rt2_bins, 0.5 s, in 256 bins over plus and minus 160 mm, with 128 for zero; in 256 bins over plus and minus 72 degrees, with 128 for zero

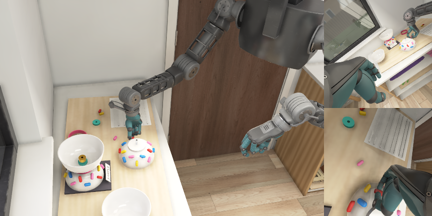R 617 -330 61, 48 40 -78, -71 -33 -62, 1, tips 18 34 106, 19 56 108, 7 44 70, -10 41 63. L 565 203 313, 0 0 -100, -77 64 0, 40, tips 15 -19 125, 23 -74 125, 6 -74 125, -10 -40 66. Base. Camera 1455 454 1183, -62 -46 -63, -62 78 4

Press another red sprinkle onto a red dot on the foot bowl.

0 126 125 131 128 128 128 233 127 121 129 127 136 129 128 128 129 128 128 129 128 128 128 128 128 128 149 128 128 128 128 128 128 128 128 128 128 128 128 128 128 128
